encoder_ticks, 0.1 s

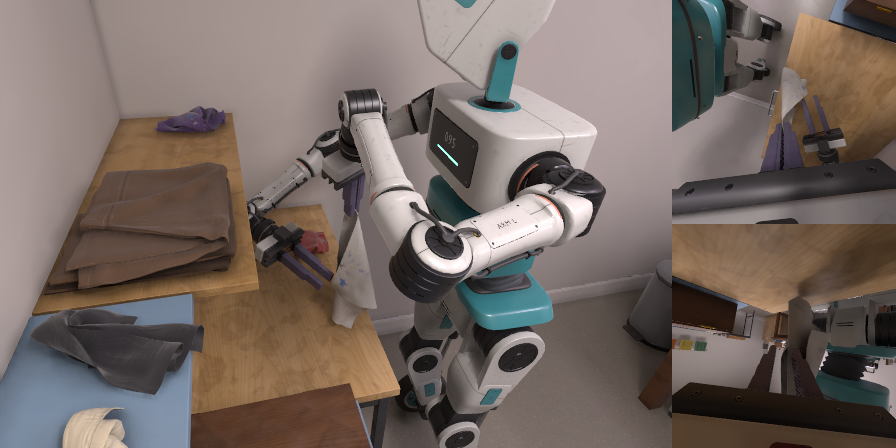R joints 65 17 -89 45 -35 94 66, 404 -9 901, -65 69 -31, -73 -68 0, 29. L joints 91 26 -69 113 -77 91 -152, 346 -3 1097, -6 -32 -95, 87 44 -20, 2. Torso joints 402. Base. Camera 546 756 1575, -18 -81 -55, -98 20 3
2783,2242,1033,2563,1655,3121,2794,29,3081,2346,1267,3337,1176,3082,318,2,402,0,0,2048

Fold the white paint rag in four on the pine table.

2771,2251,1031,2611,1651,3083,2807,29,3081,2345,1267,3337,1176,3083,318,5,402,0,0,2048
